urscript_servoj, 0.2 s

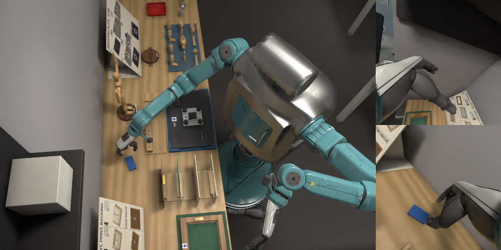R joints 31 24 -21 77 18 -61 30, 584 -291 111, 3 12 -99, 97 -22 0, 34, tips 15 13 125, 16 80 125, 7 43 74. L joints -16 120 45 125 65 -72 156, 510 310 609, 79 -37 -49, -37 -92 11, 96, tips 15 12 123, 21 -106 124, 4 -106 125. Torso joints 392. Base. Camera 729 329 1591, -28 -34 -90, -81 59 3
servoj([0.5498, 0.4150, -0.3594, 1.3381, 0.3215, -1.0565, 0.5302]) # right
rq_move(165) # right
set_thumb([0.015, 0.013, 0.125]) # right
set_index([0.016, 0.080, 0.125]) # right
set_middle([0.007, 0.043, 0.074]) # right
servoj([-0.2779, 2.0952, 0.7913, 2.1795, 1.1281, -1.2503, 2.7194]) # left
rq_move(0) # left
set_thumb([0.015, 0.012, 0.123]) # left
set_index([0.021, -0.106, 0.124]) # left
set_middle([0.004, -0.106, 0.125]) # left
set_torso([0.392])
set_base([0.000, 0.000, 0.0000])

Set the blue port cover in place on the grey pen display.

servoj([0.5518, 0.3986, -0.3659, 1.2929, 0.3107, -1.0179, 0.5267]) # right
set_index([0.016, 0.080, 0.126]) # right
